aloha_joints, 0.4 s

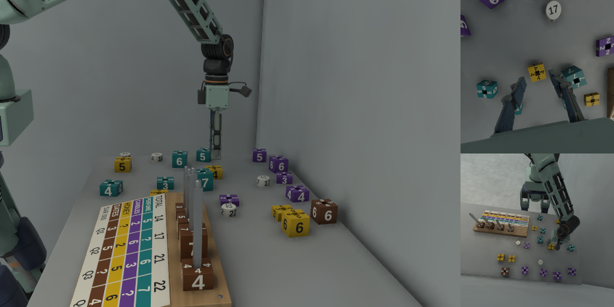R joints 14 57 40 89 -45 51 50, 570 125 884, 0 0 -100, -13 -99 0, 58. Torso joints 416. Base. Camera 308 -993 1197, 25 93 -27, 97 -25 4
[0.240, 0.994, 0.706, 1.557, -0.778, 0.884, 0.877, 0.42, 0.416, 0.000, 0.000, 0.000]

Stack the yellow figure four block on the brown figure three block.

[0.217, 1.038, 0.669, 1.552, -0.800, 0.836, 0.892, 0.42, 0.416, 0.000, 0.000, 0.000]
